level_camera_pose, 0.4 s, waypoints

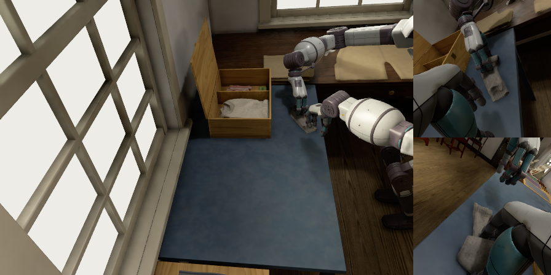R 363 1131 1408, 1 100 -6, -5 -6 -100, 58, tips 21 16 154, 30 95 155, 6 95 155. L 388 1047 1150, 0 100 0, 35 0 -94, 50, tips 21 -23 153, 30 -94 154, 5 -93 154. Base. Camera 1156, -8 67 74, 99 11 0
R591783602501600494495494400058t500500500i500500500m500500500 L597762537500600500535500406050t500500500i500500500m500500500 B500500500

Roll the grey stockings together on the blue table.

R591783603501600494495494400028t500516500i500485500m500485500 L597762537499600501534501406051i500501500
